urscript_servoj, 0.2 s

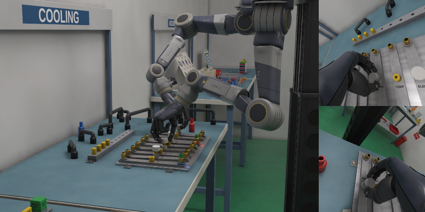R joints 29 85 -130 78 -44 61 59, 368 -130 55, 1 1 -100, -82 57 0, 24, tips 15 27 124, 24 66 125, 7 67 126, -10 40 66, -22 40 59. L joints 62 17 -104 106 -14 -81 56, 419 93 56, 0 1 -100, -98 -18 0, 22, tips 15 -28 125, 24 -65 126, 6 -66 126, -10 -40 66, -22 -39 60. Torso joints 672. Base. Camera 379 1584 440, 4 -98 -18, -100 -4 0
servoj([0.5105, 1.4821, -2.2742, 1.3684, -0.7667, 1.0691, 1.0265]) # right
rq_move(191) # right
set_thumb([0.015, 0.027, 0.124]) # right
set_index([0.024, 0.066, 0.125]) # right
set_middle([0.007, 0.067, 0.126]) # right
set_ring([-0.010, 0.040, 0.066]) # right
set_little([-0.022, 0.040, 0.059]) # right
servoj([1.0759, 0.2929, -1.8130, 1.8481, -0.2466, -1.4060, 0.9781]) # left
rq_move(197) # left
set_thumb([0.015, -0.028, 0.125]) # left
set_index([0.024, -0.065, 0.126]) # left
set_middle([0.006, -0.066, 0.126]) # left
set_ring([-0.010, -0.040, 0.066]) # left
set_little([-0.022, -0.039, 0.060]) # left
set_torso([0.672])
set_base([0.000, 0.000, 0.0000])

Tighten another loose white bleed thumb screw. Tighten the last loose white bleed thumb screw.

servoj([0.5109, 1.4821, -2.2742, 1.3674, -0.7669, 1.0693, 1.0261]) # right
rq_move(201) # right
set_thumb([0.015, 0.031, 0.125]) # right
set_index([0.023, 0.066, 0.125]) # right
set_middle([0.007, 0.067, 0.125]) # right
servoj([1.0748, 0.2928, -1.8120, 1.8477, -0.2461, -1.4064, 0.9773]) # left
rq_move(241) # left
set_thumb([0.016, -0.044, 0.121]) # left
set_index([0.023, -0.057, 0.124]) # left
set_middle([0.006, -0.058, 0.123]) # left
set_ring([-0.010, -0.040, 0.064]) # left
set_little([-0.021, -0.039, 0.058]) # left
